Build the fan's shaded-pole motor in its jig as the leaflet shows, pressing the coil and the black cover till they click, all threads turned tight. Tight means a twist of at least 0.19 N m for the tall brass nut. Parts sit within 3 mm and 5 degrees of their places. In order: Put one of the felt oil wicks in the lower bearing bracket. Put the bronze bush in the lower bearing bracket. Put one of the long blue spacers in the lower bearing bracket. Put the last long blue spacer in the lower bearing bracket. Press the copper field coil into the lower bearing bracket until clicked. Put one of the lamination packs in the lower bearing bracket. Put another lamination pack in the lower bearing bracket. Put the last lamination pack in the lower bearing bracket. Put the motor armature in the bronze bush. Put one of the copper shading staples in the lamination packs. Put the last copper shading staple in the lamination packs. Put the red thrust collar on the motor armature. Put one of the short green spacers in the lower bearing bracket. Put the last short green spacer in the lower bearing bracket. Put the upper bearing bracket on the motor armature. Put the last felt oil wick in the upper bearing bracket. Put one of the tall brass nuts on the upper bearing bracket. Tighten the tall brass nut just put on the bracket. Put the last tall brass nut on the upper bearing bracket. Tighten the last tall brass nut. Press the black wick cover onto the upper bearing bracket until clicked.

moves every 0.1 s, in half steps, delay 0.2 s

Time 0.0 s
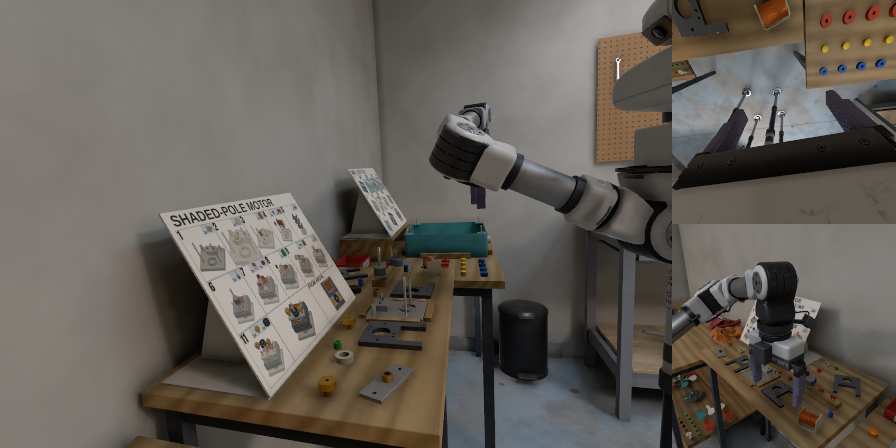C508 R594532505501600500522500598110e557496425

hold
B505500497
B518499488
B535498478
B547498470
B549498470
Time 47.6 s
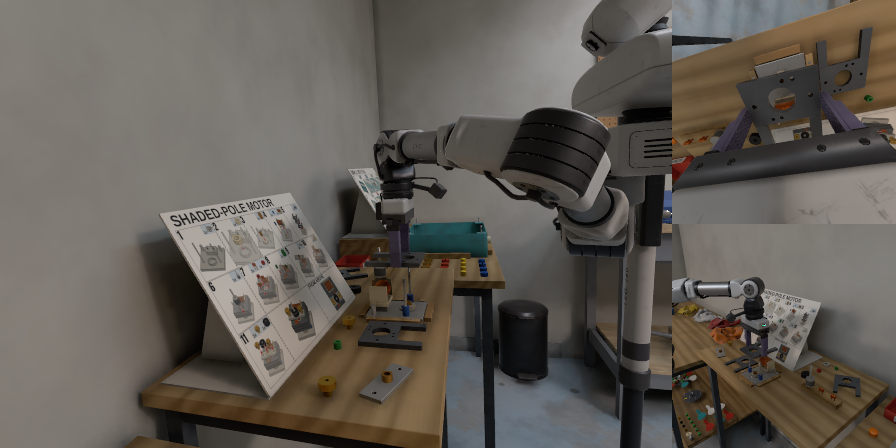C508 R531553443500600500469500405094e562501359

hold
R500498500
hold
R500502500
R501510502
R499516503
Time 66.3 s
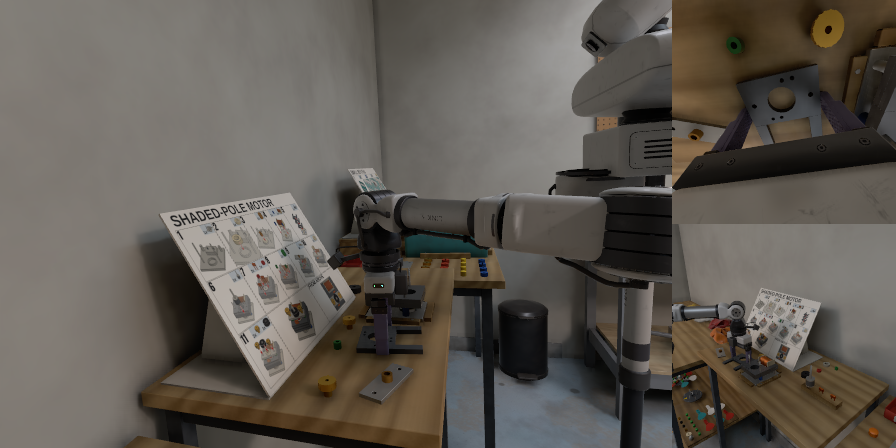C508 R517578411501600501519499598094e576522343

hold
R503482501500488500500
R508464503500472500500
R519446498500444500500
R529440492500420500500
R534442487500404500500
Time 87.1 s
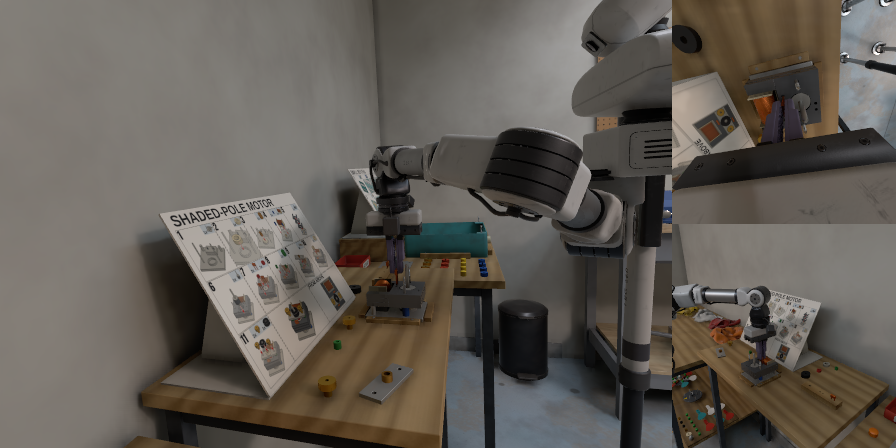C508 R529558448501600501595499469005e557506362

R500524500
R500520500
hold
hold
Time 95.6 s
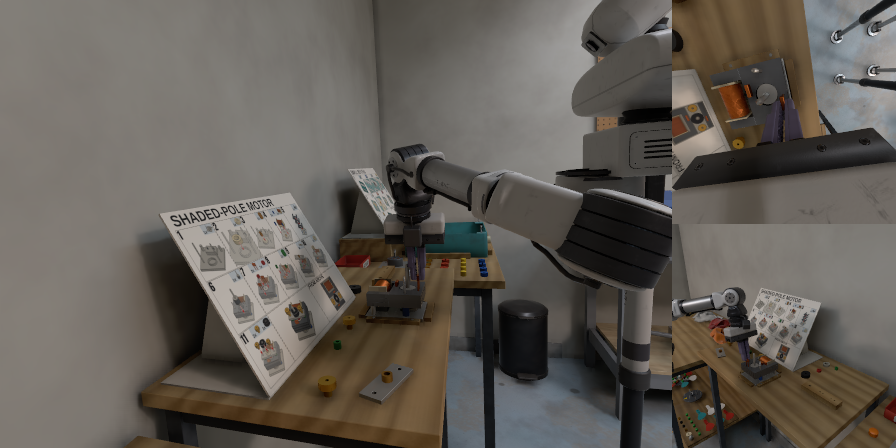C508 R538560437507598521595500468005e571524345

R500520500
hold
hold
hold
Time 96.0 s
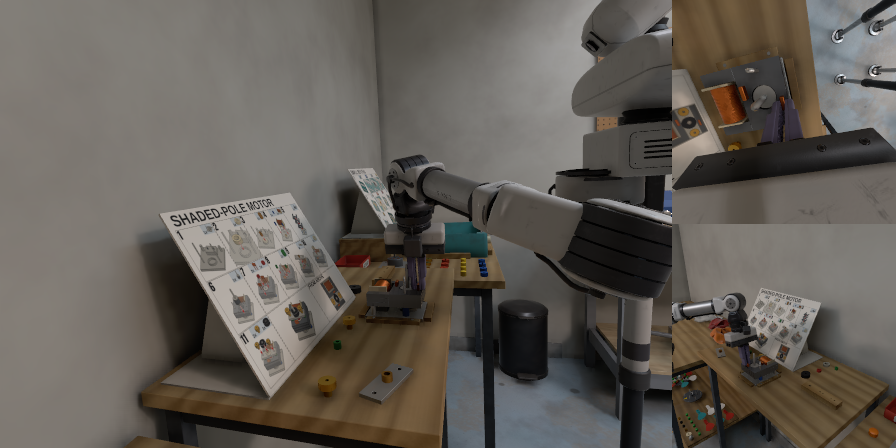C508 R538563437507597521595500468005e571526345

R500500500500500500510
R500500500500500500508
hold
hold
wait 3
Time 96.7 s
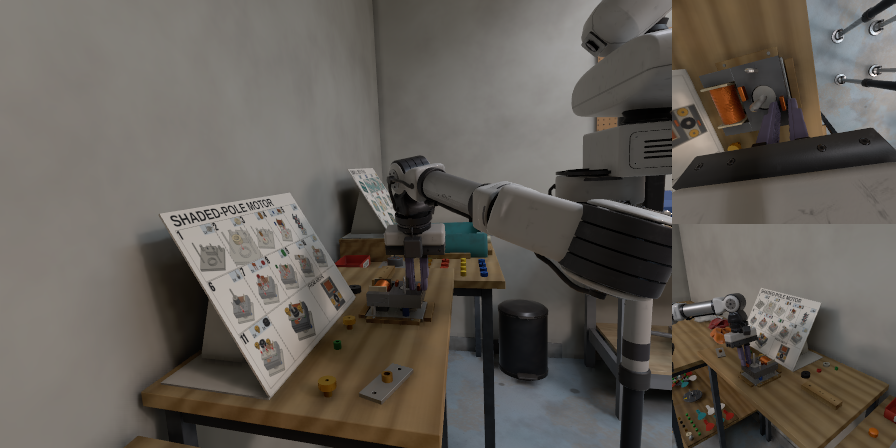C508 R538563437507598521595500468013e571526345

hold
R502478499500506500500e495494504
R507454501498514501524e489484509
R519428513498538501500e471472524
R531418530496564502500e462442537
R530430552495582502500e441434559
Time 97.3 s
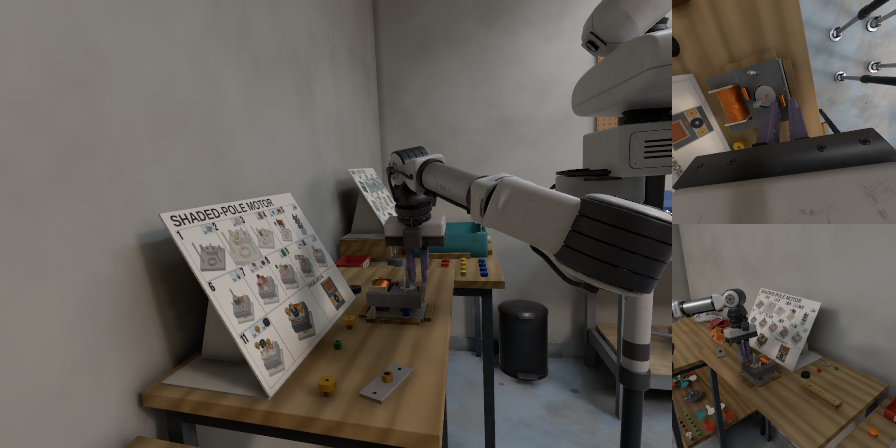C508 R540555438509598519591500458013e569523347

R523456571495590504500e434432573
R504488583495596504500e422454587
R487506584498600505500e420472596
R472518580499602507500e429480592
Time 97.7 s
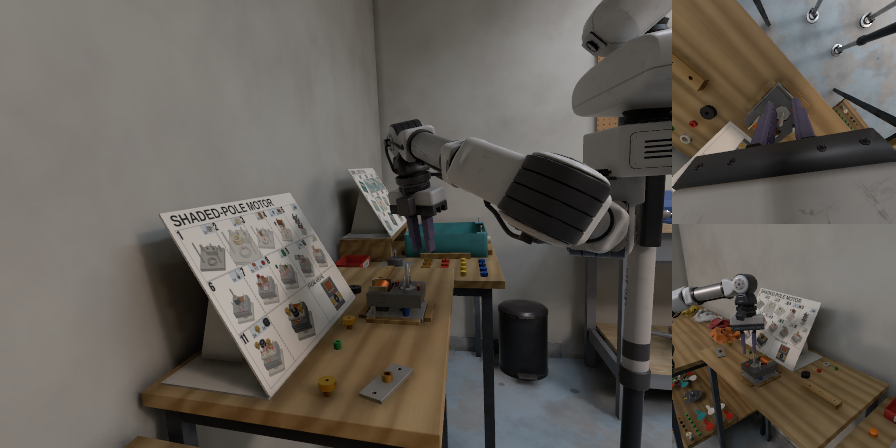C508 R544546452515599507543500410037e556511361

R462522573501602508500e437498589
R455526566501602508500e452492580
R450528561501602508500e456506574
R444528557503602507500e468496567
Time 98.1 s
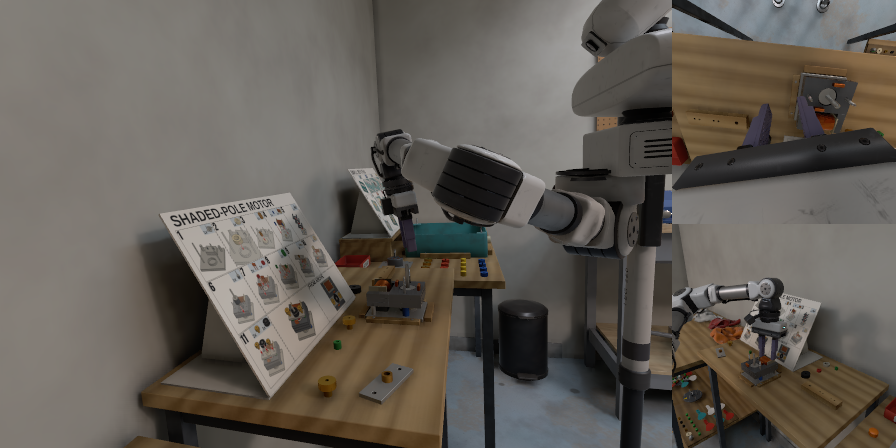C508 R537550465513599498483501402037e543509379

R442528556505602507500e471504559
R435528555505602507500e472516556
R432530554507604506500e471534552
R425534553506604504500e479520546
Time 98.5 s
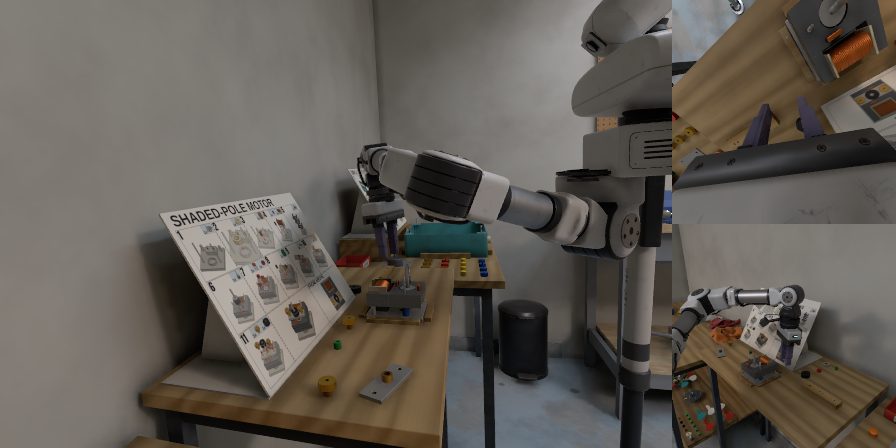C508 R524556478505600494418501443037e536510392

R418536552508602503500e483516545
R407538552508598503500
R399542549509590500500
R403540538506564499500
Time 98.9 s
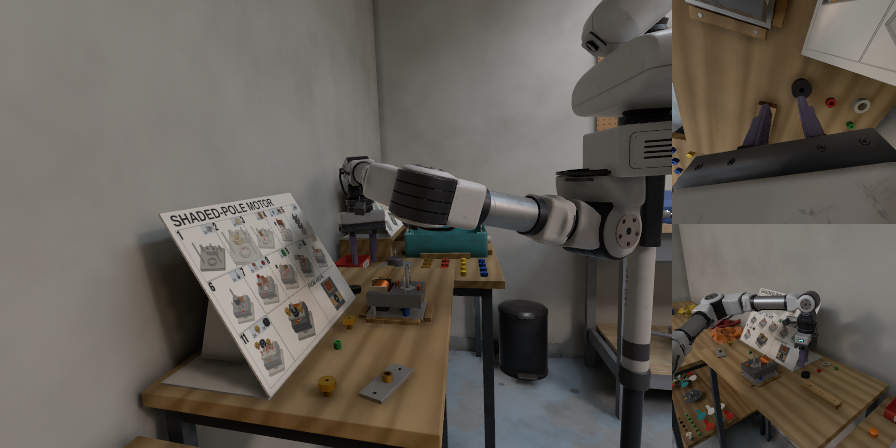C508 R508563489501600498400501509037e532515402

R416536524503534501500
R443530510501512502500
R467526499
R486516498
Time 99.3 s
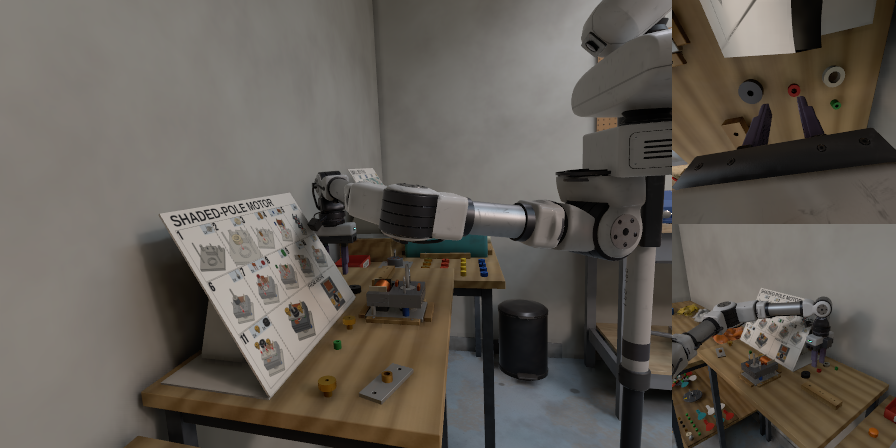C508 R494570493501600499405501531037e529521411

hold
hold
hold
R499514498
R500528500503500501500
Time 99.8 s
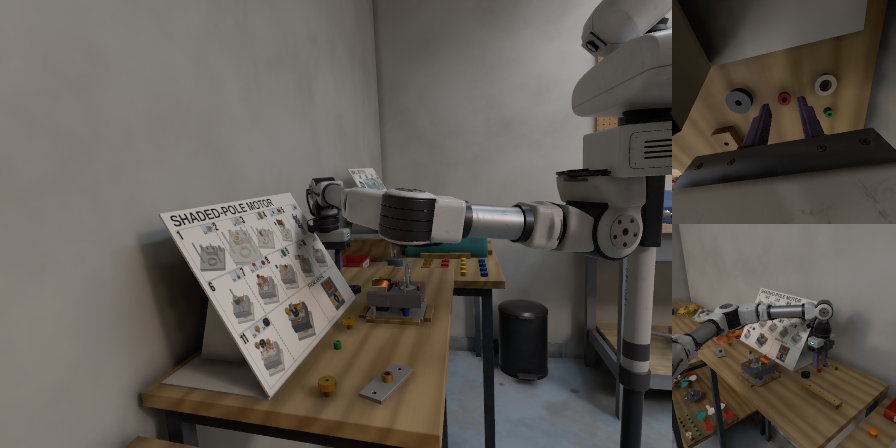C508 R492572493501600500405501531037e529522411

R500534500
R500526500
R500516500
hold
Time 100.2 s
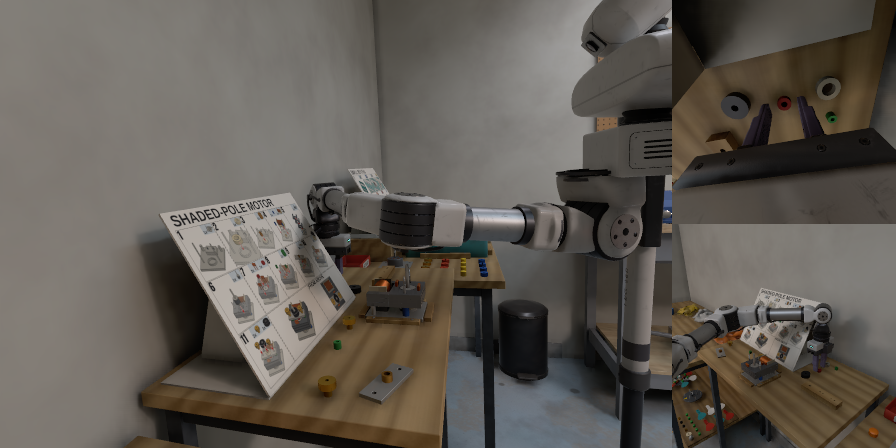C508 R492577493500600501405500531037e529525410

hold
R500500500500500500477
hold
hold
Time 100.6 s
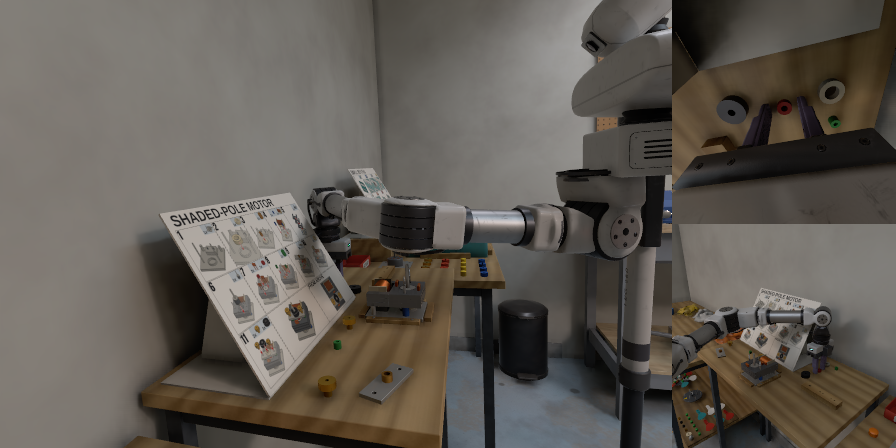C508 R492578493500600501405500531037e529525410

hold
hold
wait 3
R506484499
R517466499500504500500
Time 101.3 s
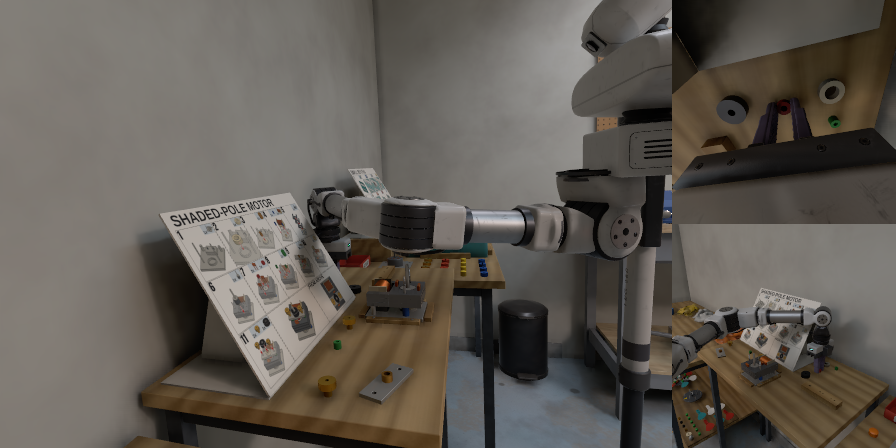C508 R492578493500600501405500531019e529525410

R544442491500522500500
R568430481500542500500
R587428459500564500500
R593432439499582498500
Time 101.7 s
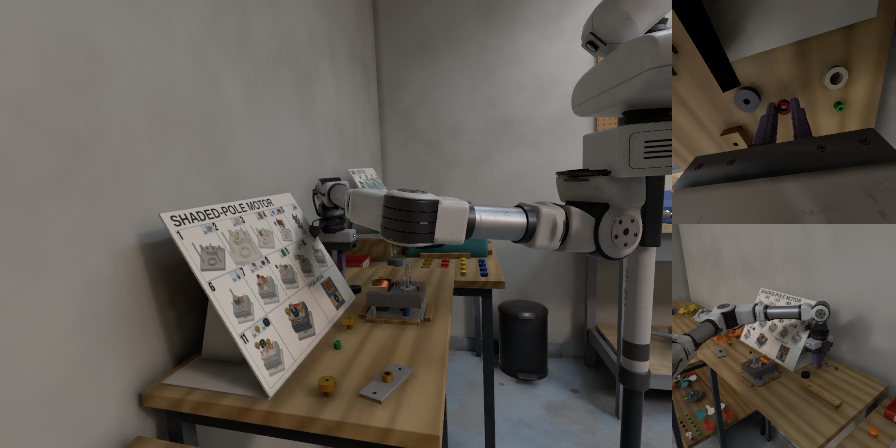C508 R500568491500600501410500544019e530520406

R591442418497594499500e534460413
R583448406497598499500e543460404
R576456394497600499500e554460395
R566460388498600496500e560478393
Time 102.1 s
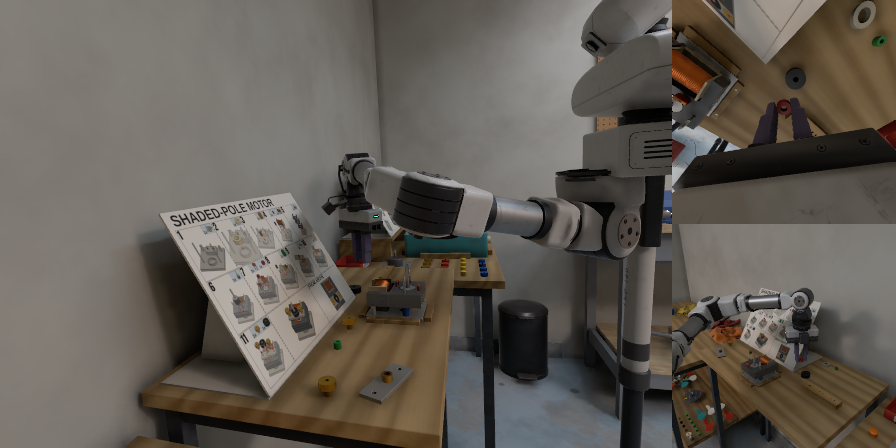C508 R519555474500600501458499591019e536513389

R558466383498592496500e571478392
R550470386499580498500e580478399
R541478399497562499500e578478413
R533486420497544499500e561494434
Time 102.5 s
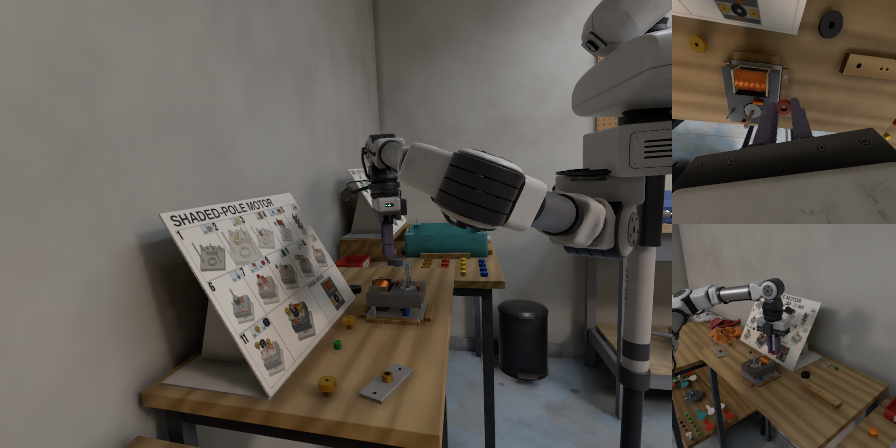C508 R529549455501600501511499599019e550509368

R519500450499524498500
R511512475499510498500
R503512492
hold
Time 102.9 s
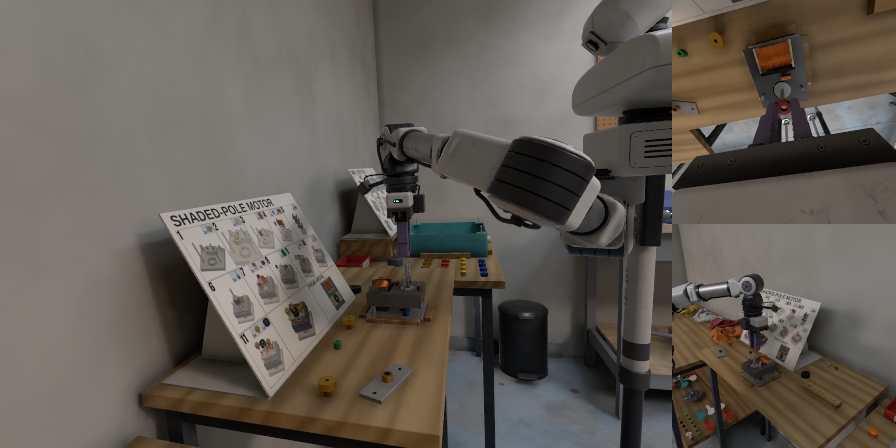C508 R534548443501600500531499595019e558509359

hold
R500508500
R500516500
R500520500
R500520500
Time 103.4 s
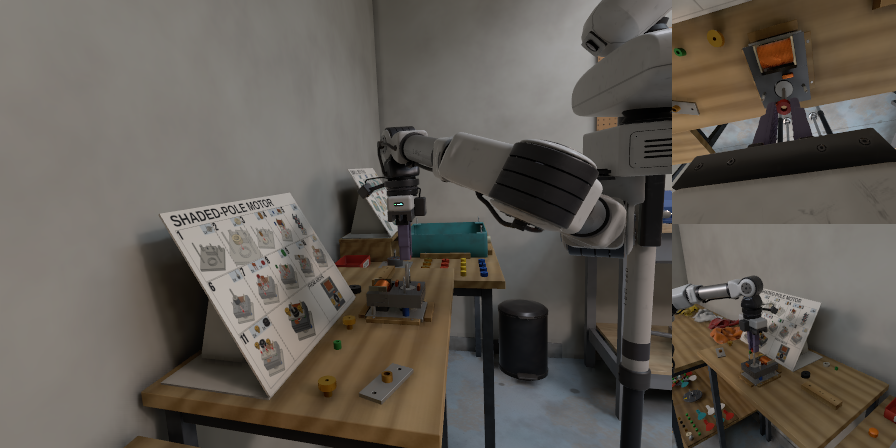C508 R534550443502600500531500595019e558510358

R500530500
R500540500
R500546500
R500546500
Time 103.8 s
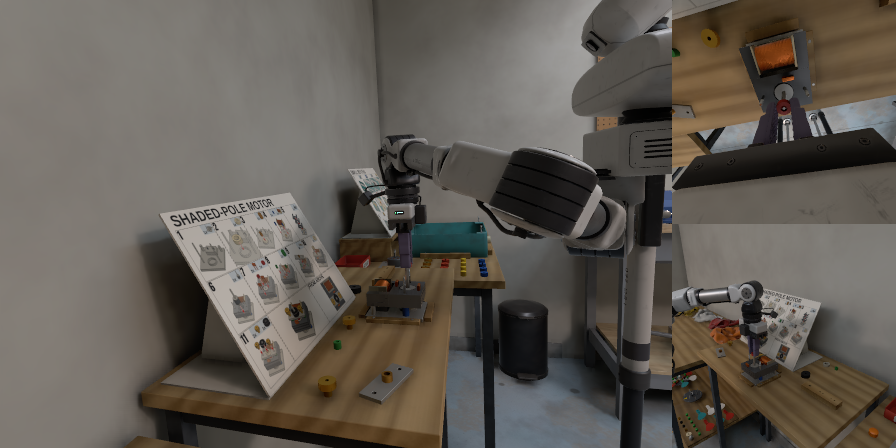C508 R534555443502600500531500595019e558513358

R500536500
R500524500
R500512500
hold
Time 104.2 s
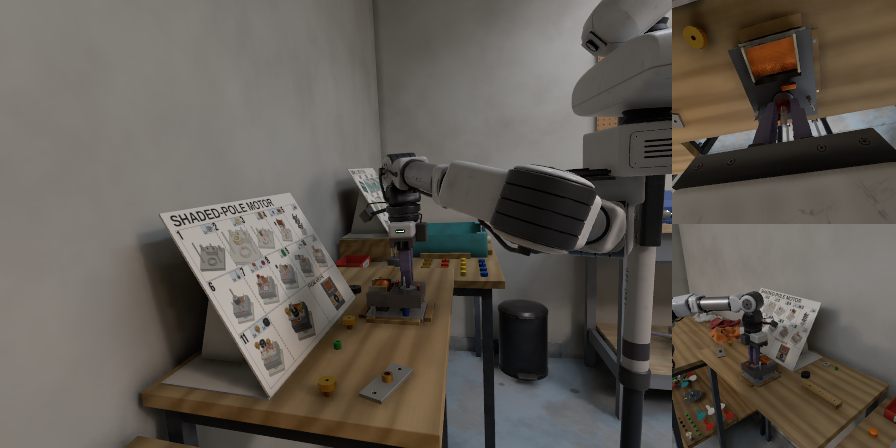C508 R534563443502600500531500595019e558517357

hold
R500500500500502500510
R500500500500502500507
hold
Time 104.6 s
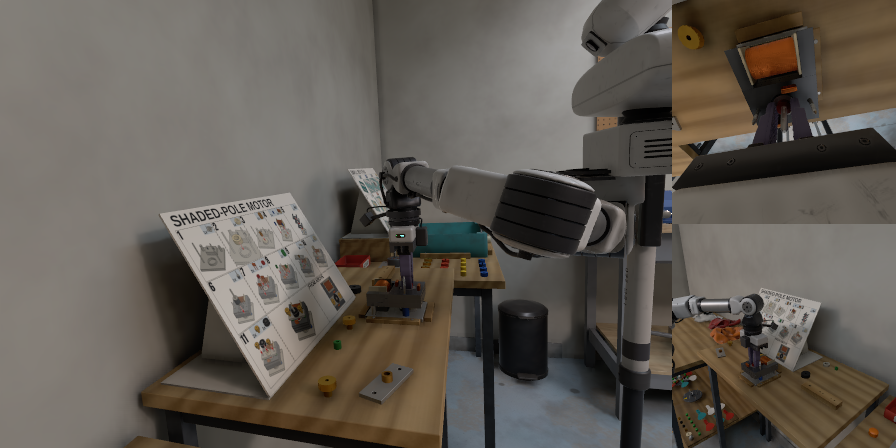C508 R534564443502600500531500595019e558517357

hold
hold
hold
hold
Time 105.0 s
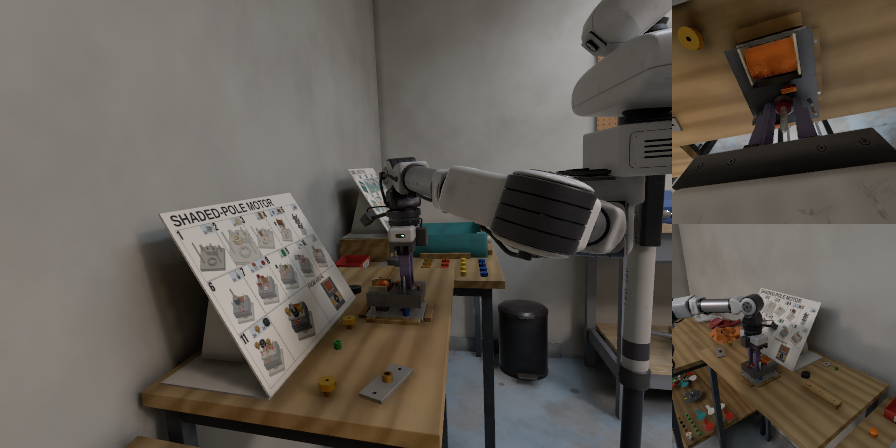C508 R534564443502600500532500595026e557517357

hold
R500480500
R500458500
R500434500
R499424498
R491422489
R477430477500500500506e517464499
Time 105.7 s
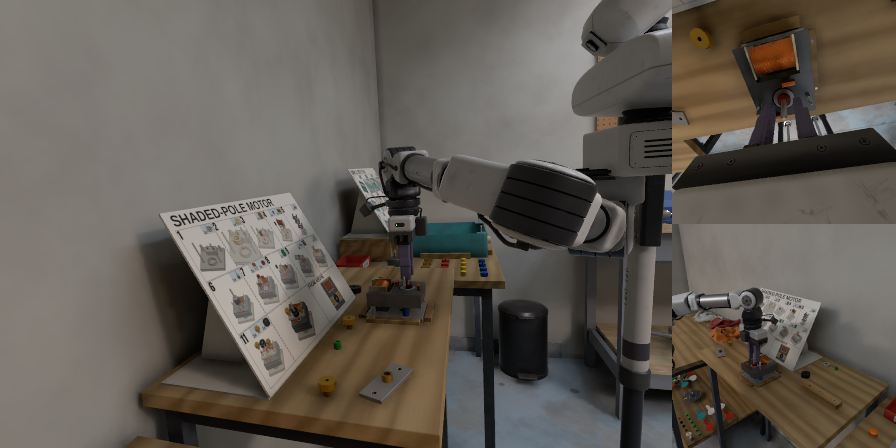C508 R534555443501600500532500595026e558512358

R455452458e536456487
R437474441e537472479
R419504424e526506475
R411528417501498502500e514532476
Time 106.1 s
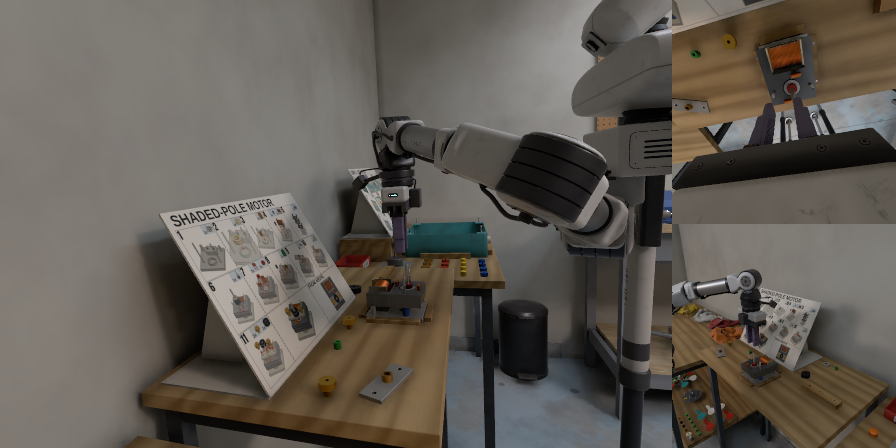C508 R526542435501600500532500595032e563505356

R411550417
R414560420
R421574425
R429580433
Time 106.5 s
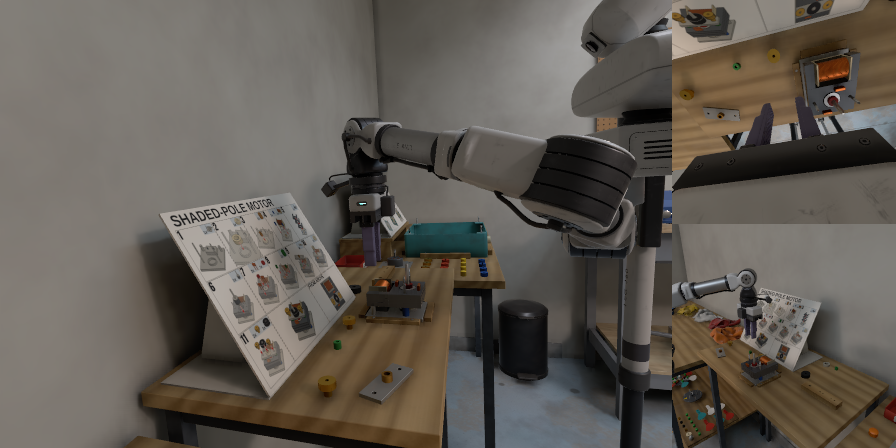C508 R511549421501600501531499595032e565513352

R445582450
R461574465
R477560482
R489542490
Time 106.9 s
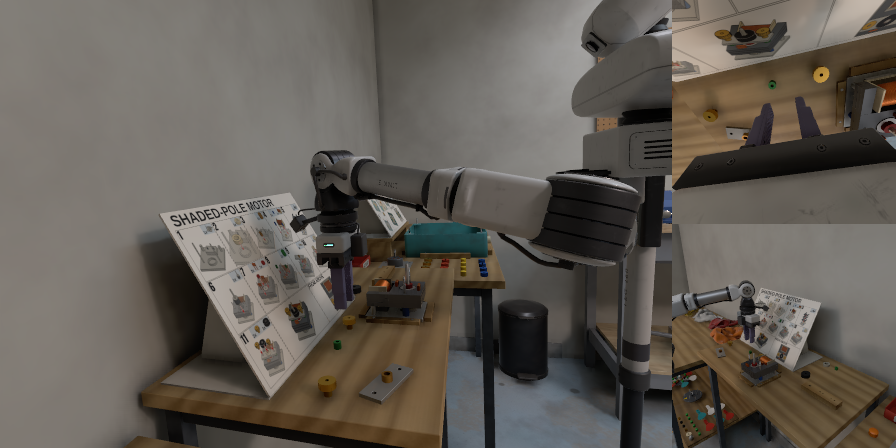C508 R497566409501600501531499595032e564522350

R497522497
hold
hold
hold
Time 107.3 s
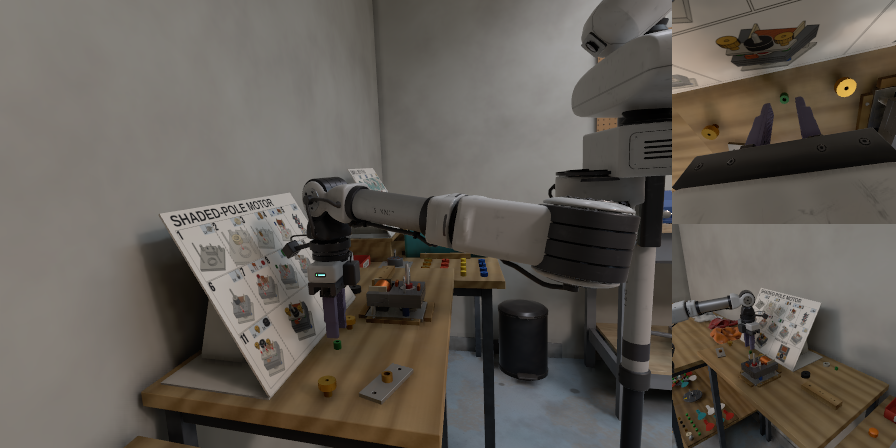C508 R496571407501600500531499595032e564524350

R501514502
R501528502
R500534500
R499528498
R500516500
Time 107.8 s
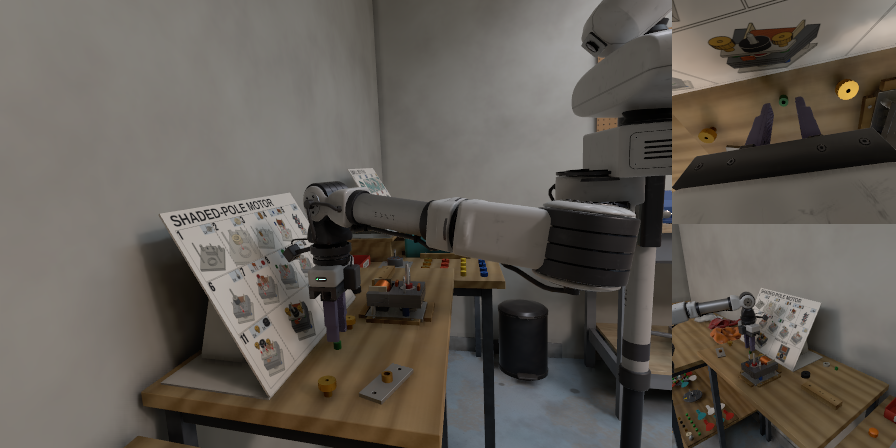C508 R496575408501600500531499595032e564526349

R500508500
R500502500
hold
R500500500500500500477
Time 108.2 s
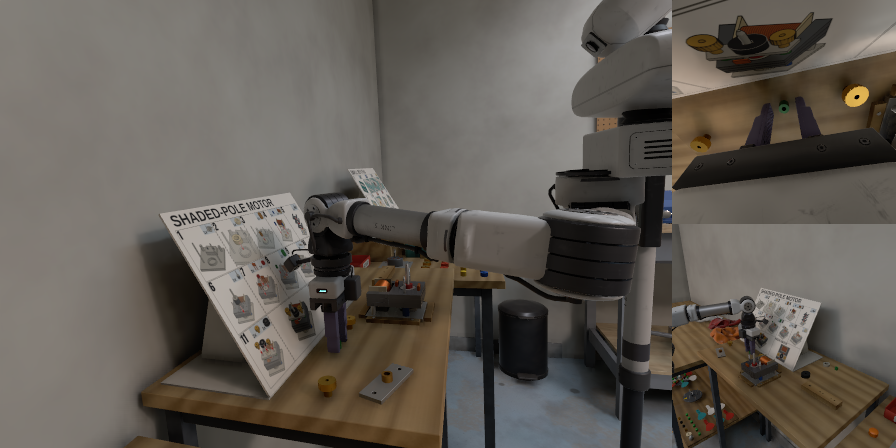C508 R496578408501600501531499595032e565528349

hold
hold
hold
hold
hold
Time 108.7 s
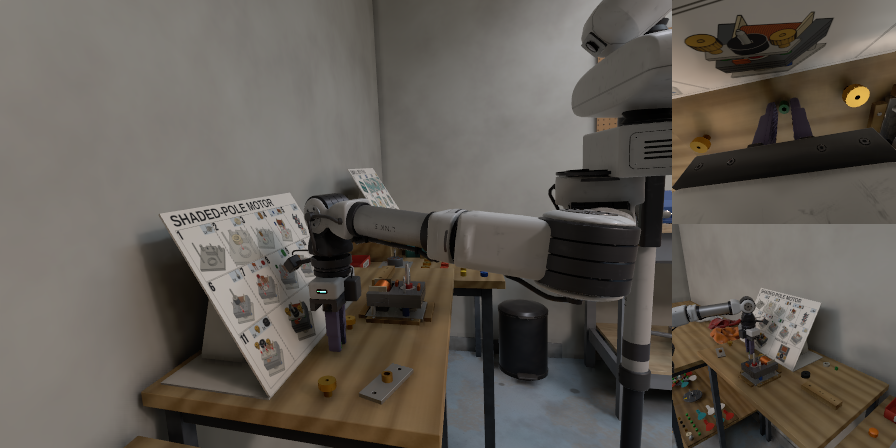C508 R496578408501600501531499595012e565528349

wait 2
R503476503
R510450509
R530420524
R553408540
R577408560
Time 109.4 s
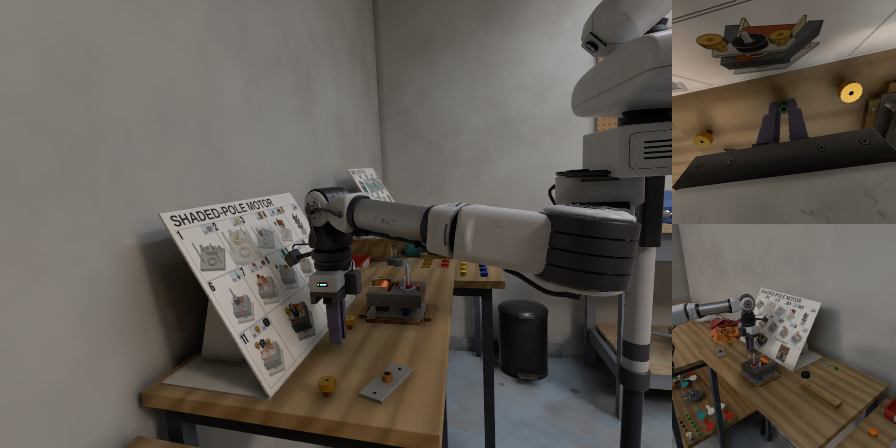C508 R497572409500600500531499595012e565523350

R592420571
R602440577
R602456577
R590478570
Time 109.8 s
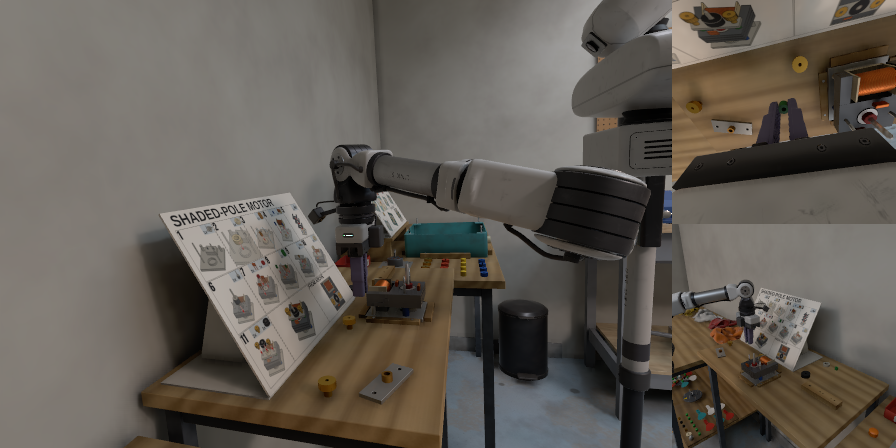C508 R512554420500600500531500595012e567514351

R573494557e496478511
R547512536
R523522518
R505520507
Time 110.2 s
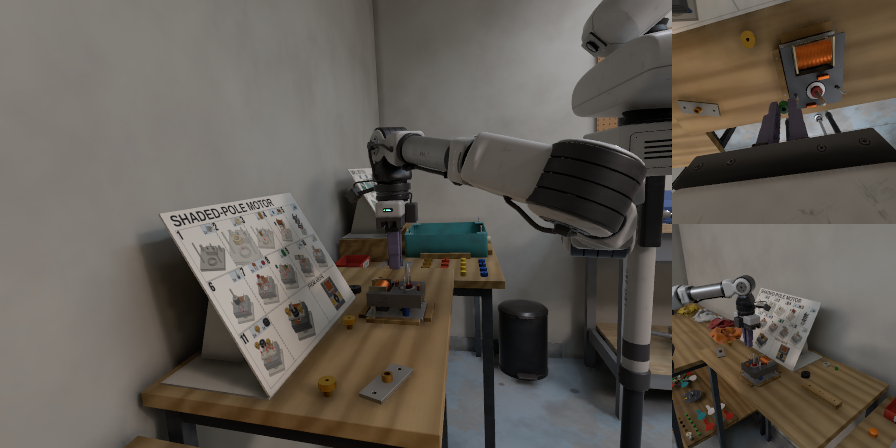C508 R529550433500600500531500595012e566509353

hold
hold
hold
R500508500
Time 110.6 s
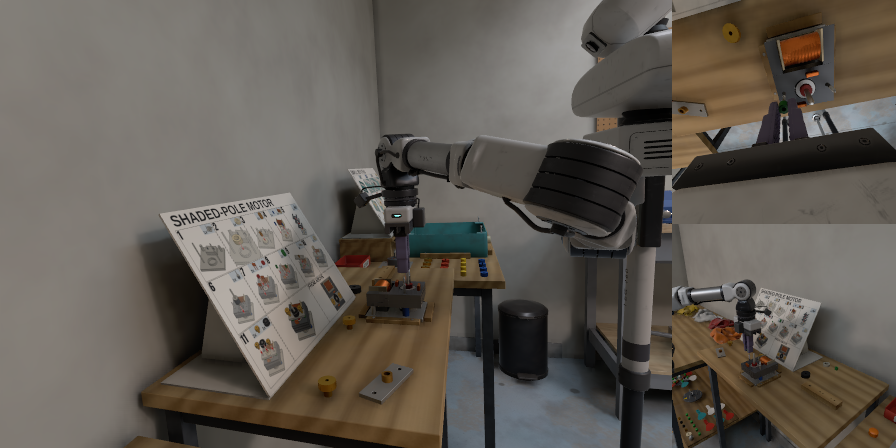C508 R531553434501600500531499595012e566510352

R500516500
R502520499
R500522500
R500530500
R500540500
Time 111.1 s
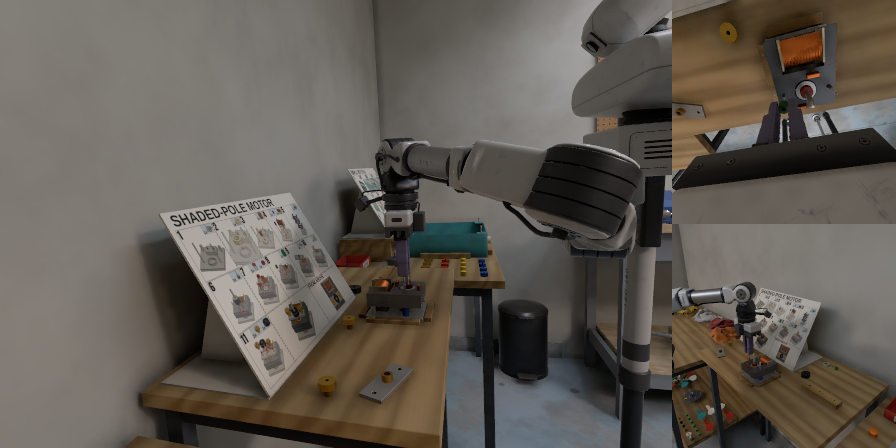C508 R531556434501600500531499595012e565512352

R500538500
R500526500
R500512500
hold
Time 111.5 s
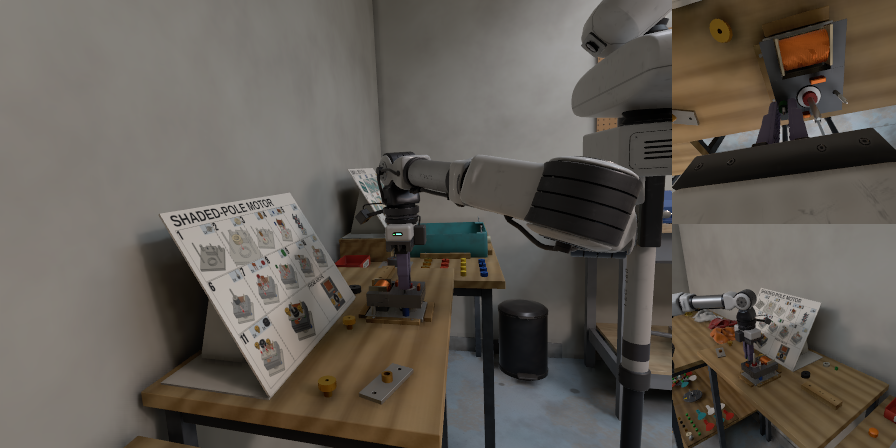C508 R531563434501600500531499595012e565515351

hold
R500500500500500500510
R500500500500500500508
hold
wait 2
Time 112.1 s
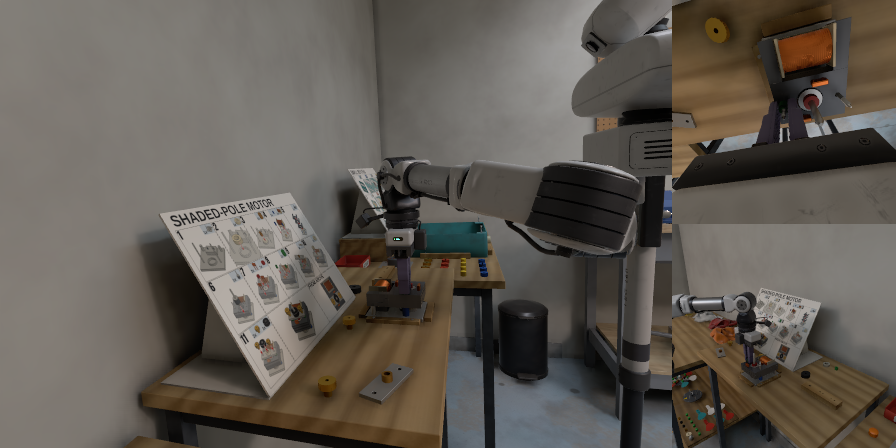C508 R531564434501600500531499595012e565516351

hold
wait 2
R500478500
R500456500
R496436500
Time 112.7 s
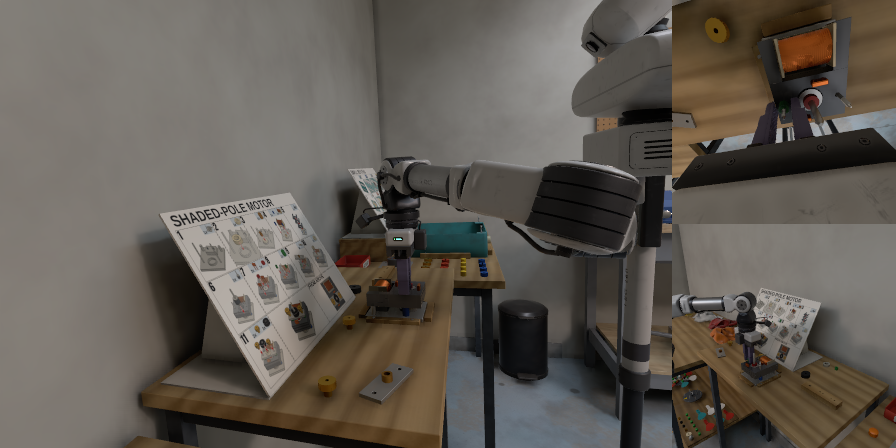C508 R531563434501600500531499595020e565515351

R491430504
R483430516
R477440536500500500512
R467464569e450460561
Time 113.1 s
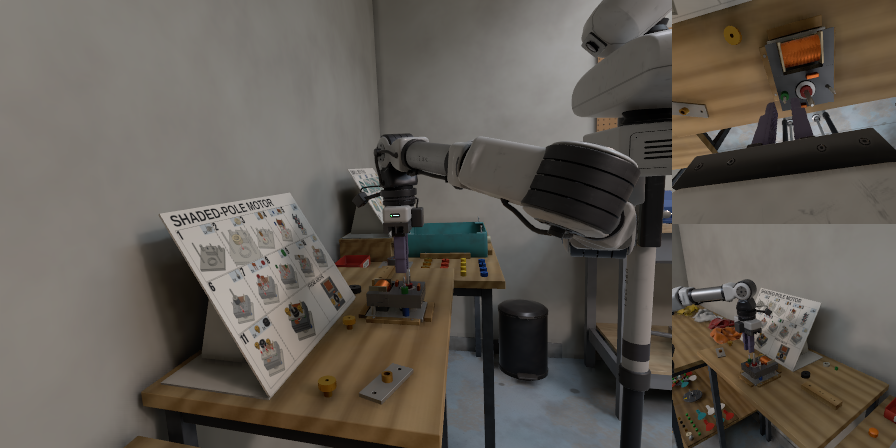C508 R529548436501600501531499595020e564509354

R458488599
R451510618
R448524626
R444532625
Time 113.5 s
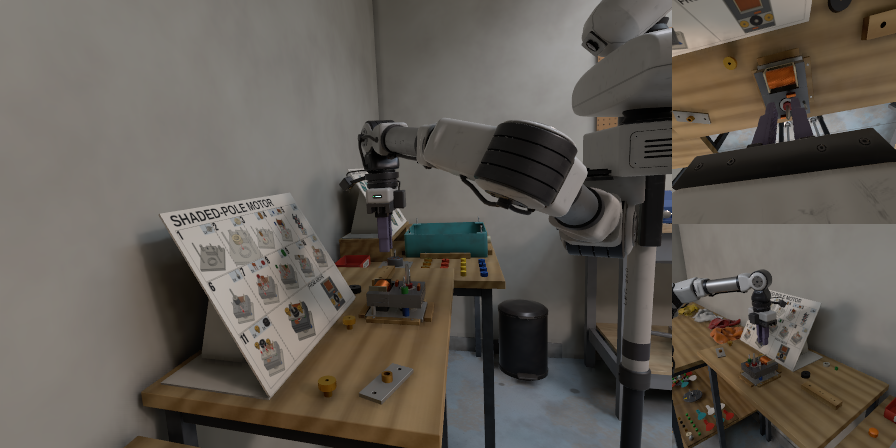C508 R520546456501600500531500595032e552503369

R441536624
R436538622
R432540619
R428544615
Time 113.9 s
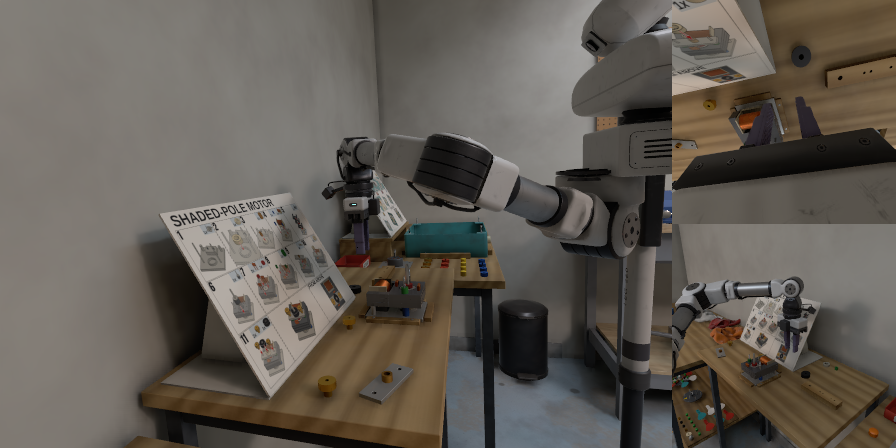C508 R510552477501600500531500595032e538504392

R424546610
R418550602
R414550588
R417550559
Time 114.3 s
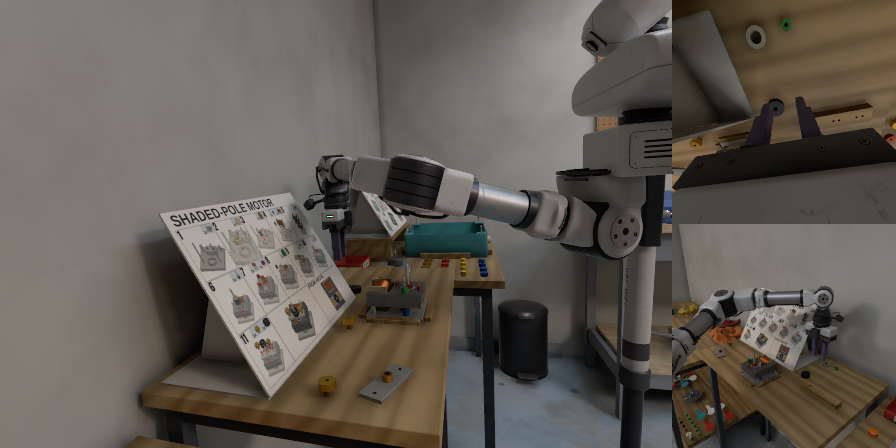C508 R493562501501600500531500595032e531510417

R426546530
R447538508
R469530498
R487518495
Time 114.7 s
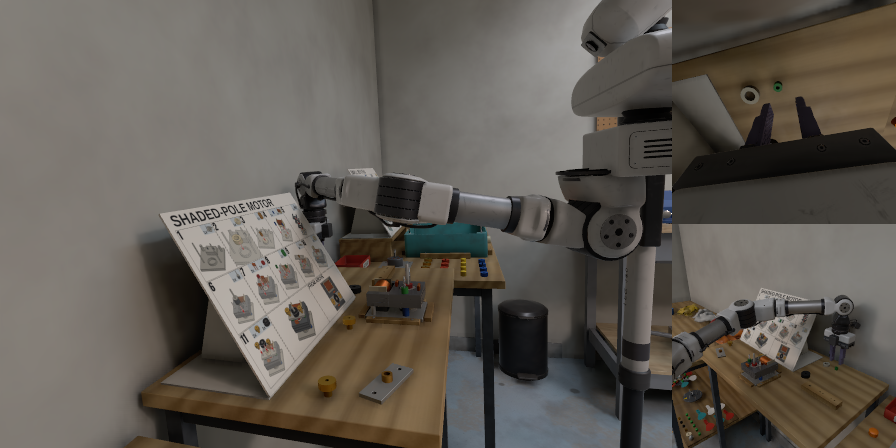C508 R481569508501600500531500595032e530517432

hold
hold
R499500498
hold
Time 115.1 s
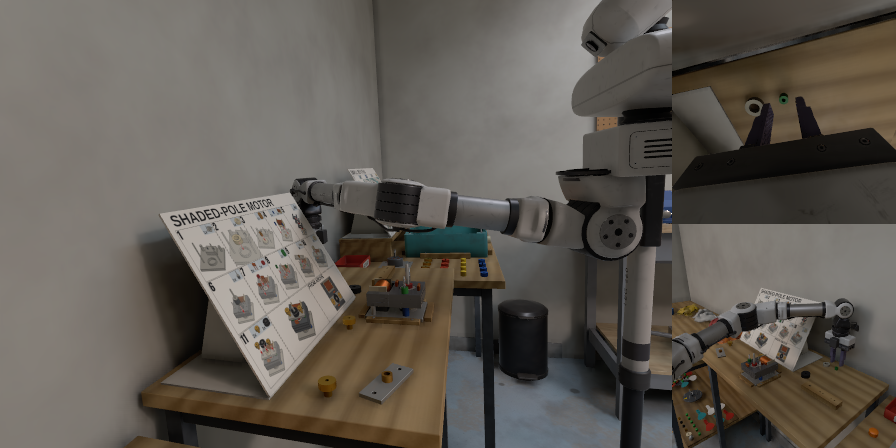C508 R480572507500600500531500595032e530518432

hold
R500514500
R500528500499500498500
R500534500
R500528500
R500516500
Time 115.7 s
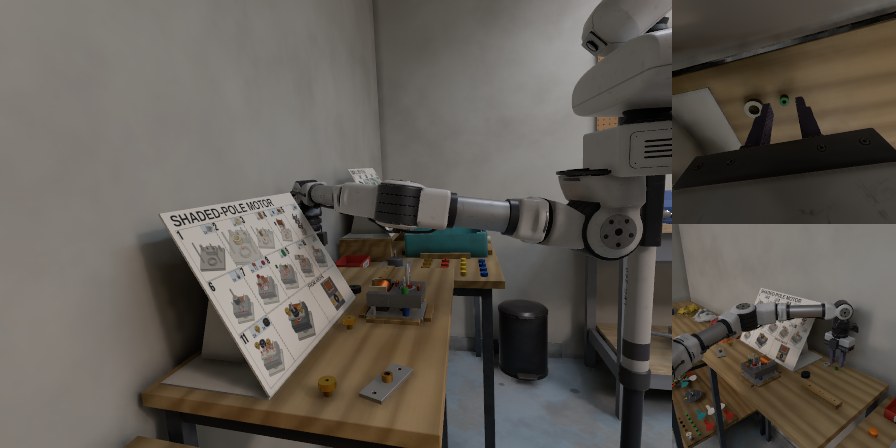C508 R480575507501600499531500595032e529520432

R500508500
hold
R500500500500500500477
hold
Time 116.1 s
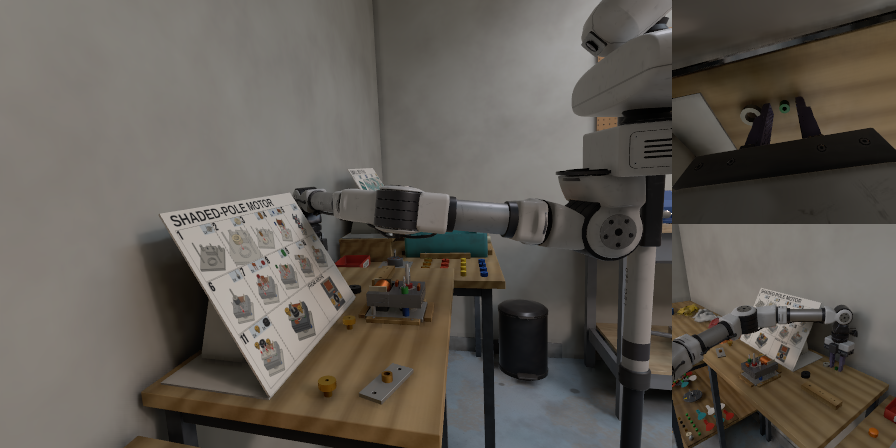C508 R480578507501600500531500595032e529521432

hold
hold
hold
hold
hold
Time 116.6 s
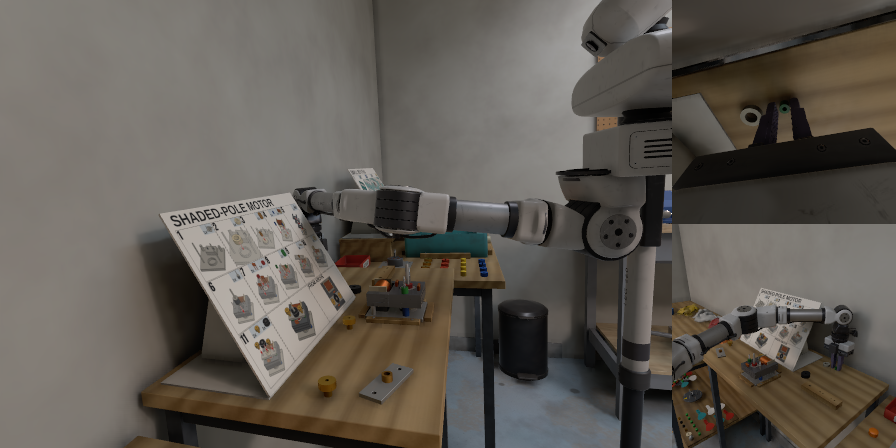C508 R480578507501600500531500595013e529521432

hold
R500500500500500500496
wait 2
R507488497
R518474492
R543462479
R569458463
R590462445
